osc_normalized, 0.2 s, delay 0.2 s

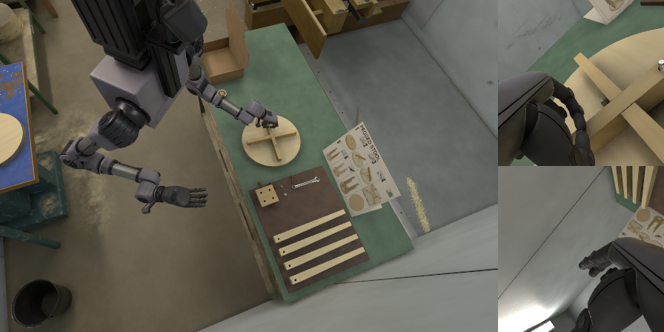R 310 -285 1375, 53 17 83, 81 18 -56, 96, tips 15 -12 123, 26 105 124, 5 106 125, -16 106 122, -40 102 103. L 394 390 925, -1 -1 -100, -82 -57 1, 0, tips 18 -36 108, 22 -54 108, 5 -45 62, -12 -43 56, -28 -40 50. Base. Camera 591 -510 2409, -12 38 -92, 91 42 5

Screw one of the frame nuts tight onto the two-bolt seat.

[0.000, 0.000, 0.000, 0.000, 0.000, 0.000, -1.00, 0.000, 0.000, 0.000, 0.000, 0.000, 0.000, 0.000, 0.000, 0.000, 0.000, 0.000, 0.000, 0.000, 0.000, 0.000, 0.007, -0.001, -0.001, 0.001, -0.005, -0.557, 0.99, 0.000, 0.000, 0.000, 0.000, 0.000, 0.000, 0.000, 0.000, 0.000, 0.000, 0.000, 0.000, 0.000, 0.000, 0.000, 0.000, 0.000, 0.000]
